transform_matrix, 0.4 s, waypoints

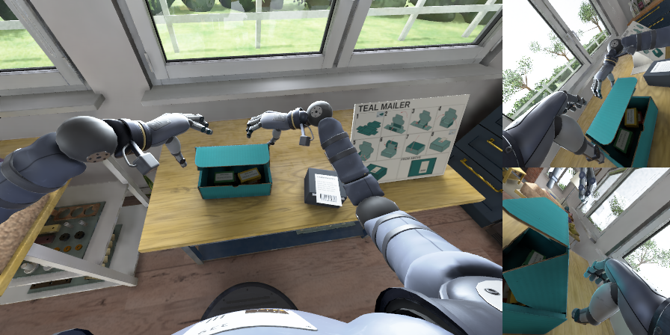R 626 -91 887, 24 35 -91, 28 87 41, 65, tips 15 7 124, 21 86 125, 4 87 125, -12 87 121, -27 89 109. L 489 103 998, 29 -25 -92, -69 61 -38, 95, tips 15 8 124, 21 -102 126, 4 -102 125, -12 -102 122, -28 -100 105. Base. Head -6 50. Camera 126 -8 1333, 63 -7 -77, -10 -99 0
right matrix: -0.929 0.279 0.242 0.626 0.351 0.870 0.345 -0.091 -0.114 0.406 -0.907 0.887; gripper: 0.065; thumb: 0.015 0.007 0.124; index: 0.021 0.086 0.125; middle: 0.004 0.087 0.125; ring: -0.012 0.087 0.121; little: -0.027 0.089 0.109
left matrix: -0.663 -0.690 0.290 0.489 -0.748 0.614 -0.252 0.103 -0.004 -0.384 -0.923 0.998; gripper: 0.095; thumb: 0.015 0.008 0.124; index: 0.021 -0.102 0.126; middle: 0.004 -0.102 0.125; ring: -0.012 -0.102 0.122; little: -0.028 -0.100 0.105
base: 0.000 0.000 0.000
head: -0.103 0.880

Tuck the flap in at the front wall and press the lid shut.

right matrix: -0.988 0.149 0.031 0.657 0.153 0.962 0.224 -0.035 0.003 0.227 -0.974 0.842; little: -0.027 0.090 0.109
left matrix: -0.558 -0.783 0.275 0.472 -0.830 0.522 -0.198 0.027 0.012 -0.339 -0.941 0.970; thumb: 0.015 0.009 0.125; index: 0.021 -0.101 0.126; ring: -0.012 -0.101 0.122; little: -0.028 -0.101 0.104
